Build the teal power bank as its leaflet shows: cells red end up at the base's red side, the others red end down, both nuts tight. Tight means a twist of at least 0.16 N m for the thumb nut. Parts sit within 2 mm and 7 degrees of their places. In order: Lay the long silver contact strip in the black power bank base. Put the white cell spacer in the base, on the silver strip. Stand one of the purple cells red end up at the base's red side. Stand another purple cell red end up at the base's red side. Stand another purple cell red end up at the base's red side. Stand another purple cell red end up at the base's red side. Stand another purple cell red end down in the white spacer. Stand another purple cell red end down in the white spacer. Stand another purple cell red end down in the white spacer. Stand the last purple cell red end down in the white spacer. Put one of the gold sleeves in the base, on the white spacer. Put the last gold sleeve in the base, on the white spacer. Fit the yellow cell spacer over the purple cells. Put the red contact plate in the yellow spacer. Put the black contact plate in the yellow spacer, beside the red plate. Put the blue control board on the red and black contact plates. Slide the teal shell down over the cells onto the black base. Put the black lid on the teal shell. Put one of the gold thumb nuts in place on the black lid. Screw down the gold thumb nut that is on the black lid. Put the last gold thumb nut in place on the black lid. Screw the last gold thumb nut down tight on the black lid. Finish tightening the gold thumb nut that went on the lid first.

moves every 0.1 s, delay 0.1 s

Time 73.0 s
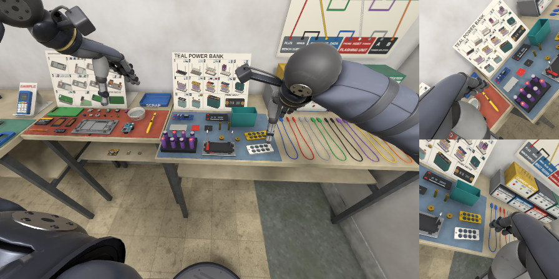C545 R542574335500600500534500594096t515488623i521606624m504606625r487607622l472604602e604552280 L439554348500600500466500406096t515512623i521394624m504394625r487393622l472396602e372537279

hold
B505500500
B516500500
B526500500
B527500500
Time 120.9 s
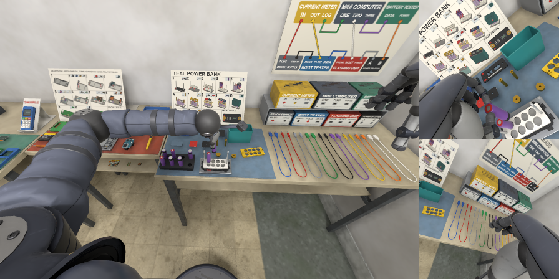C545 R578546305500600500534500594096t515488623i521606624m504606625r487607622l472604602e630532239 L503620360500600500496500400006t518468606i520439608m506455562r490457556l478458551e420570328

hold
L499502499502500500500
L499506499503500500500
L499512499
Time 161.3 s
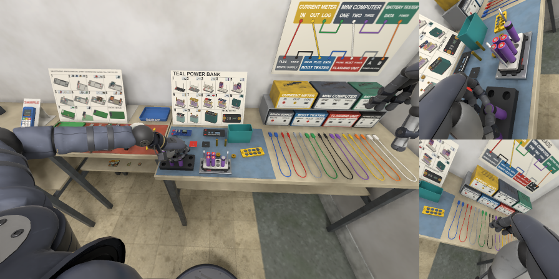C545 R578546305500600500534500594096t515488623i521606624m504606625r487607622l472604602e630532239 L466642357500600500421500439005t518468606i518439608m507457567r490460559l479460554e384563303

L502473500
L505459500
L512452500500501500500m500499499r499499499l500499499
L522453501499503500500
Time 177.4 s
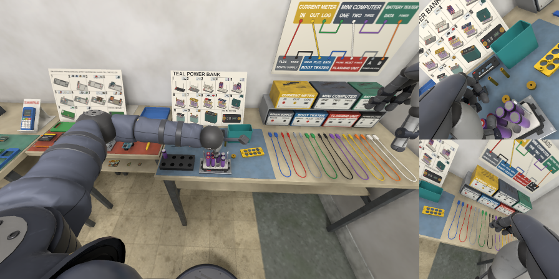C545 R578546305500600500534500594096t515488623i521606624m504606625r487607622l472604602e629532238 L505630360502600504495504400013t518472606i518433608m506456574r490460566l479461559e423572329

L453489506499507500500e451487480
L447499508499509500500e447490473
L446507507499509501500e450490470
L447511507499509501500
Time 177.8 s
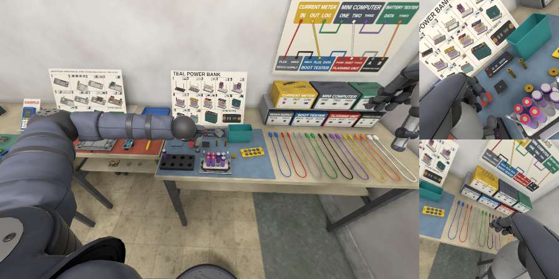C545 R578546305500600500534500594096t515488623i521606624m504606625r487607622l472604602e630532239 L486626362502600502484502401013t518473607i518433608m506456574r490460566l479461560e405566321

L448511507499510501500
L448513507499510501500
L448513508499509500500
L451513507499507500500
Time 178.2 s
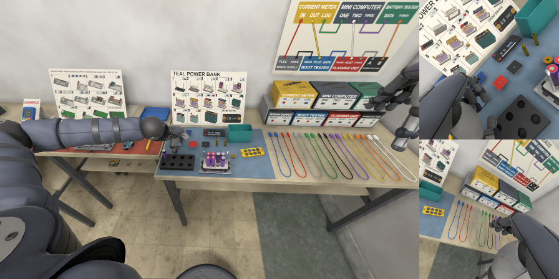C545 R578546305500600500534500594096t515488623i521606624m504606625r487607622l472604602e630532239 L463631365500600501470501405013t518473607i518433608m506456574r490460566l479461560e387562307

L457511506500506500500
L470508504500504501500
L482506503500503501500
L492503501
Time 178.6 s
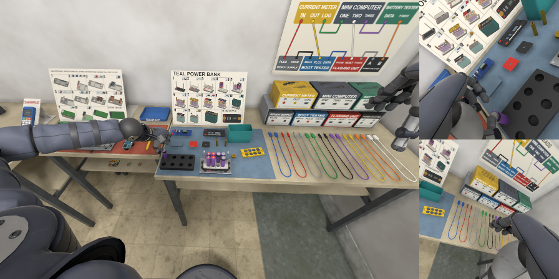C545 R578546305500600500534500594096t515488623i521606624m504606625r487607622l472604602e630532239 L448635367500600500463500407013t518473607i518433608m506456574r490460566l479461560e379560297

L497501500500500500500
hold
hold
L501504500
L501509501
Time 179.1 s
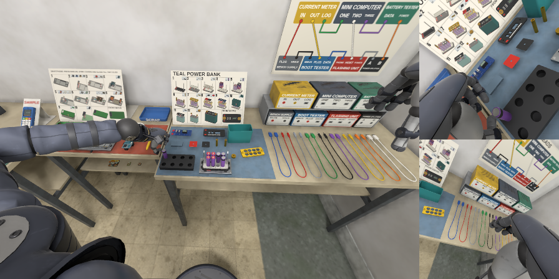C545 R578546305500600500534500594096t515488623i521606624m504606625r487607622l472604602e630532239 L446636367500600500462500407013t518473607i518433608m506456574r490460566l479461560e378560296

L500512500
L500511500
L500509500
L500507500
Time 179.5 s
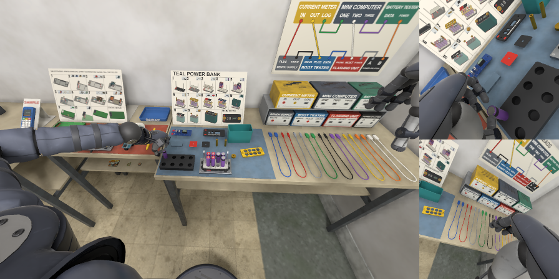C545 R578546305500600500534500594096t515488623i521606624m504606625r487607622l472604602e630532238 L446640367500600500462500407013t518473607i518433608m506456574r490460566l479461560e379561297

L500504500
hold
hold
Lt500496500i500505500
Lt500495500
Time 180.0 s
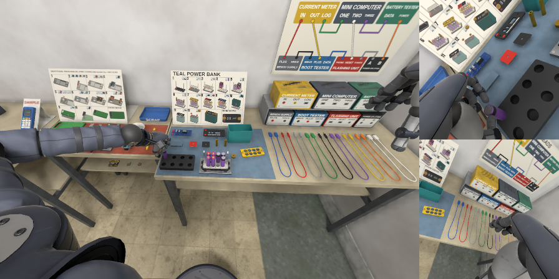C545 R578546305500600500534500594096t515488623i521606624m504606625r487607622l472604602e630532239 L446642368500600500462500407013t518473607i518433608m506456574r490460566l479461560e380562298

Li501506500
Li501506500
Lt500501499i501502498
Lt500497497i500505496m500500498r500499498l500500498
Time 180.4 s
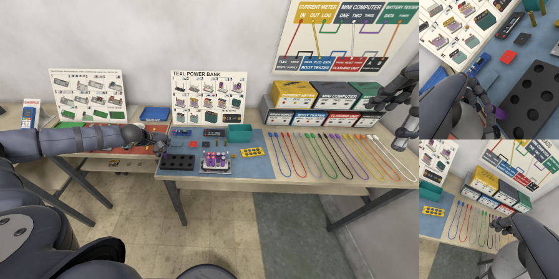C545 R578546305500600500534500594096t515488623i521606624m504606625r487607622l472604602e630532239 L446642368500600500462500407006t518469607i518438609m506456574r490460566l479461560e380562298

Lt501492495i501508494m500500497r500500497
Lt501490496i501509496m500500497l500500497
Lt501490496i502510496m500500497r500500497
L500498500i502511496m500500497r500500497l501499498
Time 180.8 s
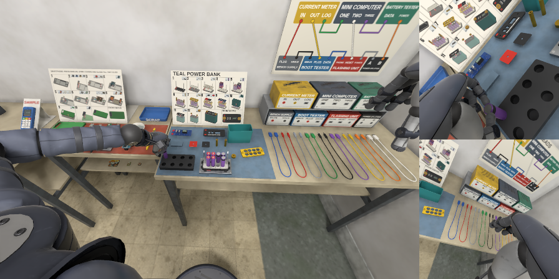C545 R578546305500600500534500594096t515488623i521606624m504606625r487607622l472604602e630532239 L446642368500600500462500407005t518468606i518439607m506456571r490460563l479461557e380562298

L500491500i502511495m500500497r500500497l501499498
L502480499t501490495m500500497r500500497l501499498
L508467498500501500500
L515458497500503500500m500500497r500499497l500500498
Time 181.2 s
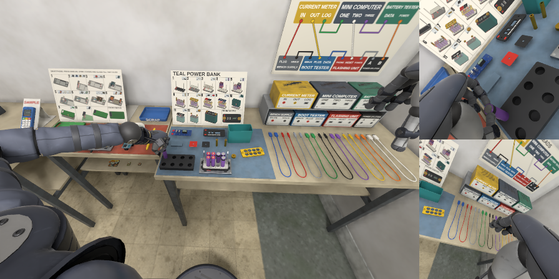C545 R578546305500600500534500594096t515488623i521606624m504606625r487607622l472604602e630532238 L446638367500600500462500407005t518468606i518440608m506456568r490460560l479460555e379561297

L527459494500505500500
L537466491499507500500m500500497l500500498e509493515
L545473490499508500500
L548477491500510500500m500499498r499499499l500499498
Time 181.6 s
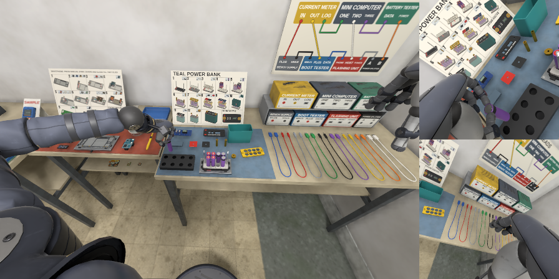C545 R578546305500600500534500594096t515488623i521606624m504606625r487607622l472604602e630532239 L457622365500600500456500410005t518468606i518440608m506456565r491459558l479459553e380558299

L549481490500511500500
L550483489500511500500
L551485489500511500500t500490495r500499499
L551489489500512499500
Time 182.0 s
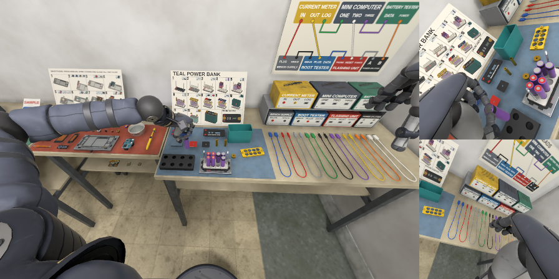C545 R578546305500600500534500594096t515488623i521606624m504606625r487607622l472604602e630532239 L478613361500600500443500418005t518468606i518440608m506455563r490458557l478458551e389557310

L551495489500511499500e532499526
L550502489500510500500e534501525
L541512491500508500500e531505520
L530520493500505500500
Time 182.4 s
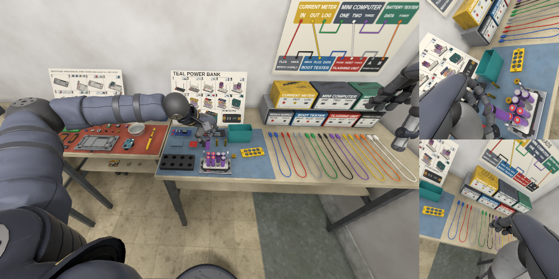C545 R578546305500600500534500594096t515488623i521606624m504606625r487607622l472604602e630532239 L499611356500600500430500428005t518468606i518440608m506455563r490458556l478458551e403558321

L517521496500503499500
L506516498
L500509500
hold
